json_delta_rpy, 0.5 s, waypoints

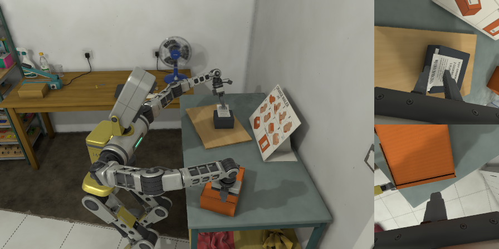R 555 -133 138, -5 11 -99, 100 -5 -5, 0. L 411 638 118, 36 -33 -87, 27 -86 44, 28. Base. Camera 632 -969 1131, -22 78 -59, 96 28 0

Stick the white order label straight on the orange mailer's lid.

{"right": {"position": {"x": 0.0, "y": 0.1, "z": -0.1}}, "left": {"position": {"x": 1.4, "y": -1.3, "z": 0.1}, "rotation": {"roll": 0.0, "pitch": 0.0, "yaw": -0.1}, "grip": 0.00}}
